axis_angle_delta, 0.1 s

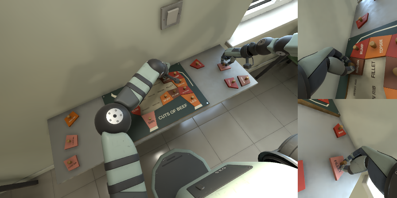R 509 -452 23, 1 -1 -100, 94 34 1, 3, tips 13 27 105, 13 49 106, 5 37 62, -9 34 55. L 583 -118 37, -1 0 -100, -72 69 0, 3, tips 13 -27 104, 13 -50 106, 5 -36 60, -8 -34 53. Base. Camera 231 108 649, 40 -13 -91, -44 -90 -6

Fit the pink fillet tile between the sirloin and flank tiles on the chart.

right position: 0.0 0.0 0.0; gripper: 0.0; thumb: 0.1 0.4 -0.1; index: 0.0 -0.3 -0.1; middle: 0.0 0.0 -0.2; ring: 0.0 0.0 -0.2
left position: 0.1 -0.1 -0.1; rotation: -0.55 -0.79 -0.29 0.1; gripper: 0.5; thumb: 0.0 0.1 0.0; index: 0.0 -0.1 0.0; middle: 0.0 0.0 0.0; ring: 0.0 0.0 0.0
base: 0.0 0.0 0.0
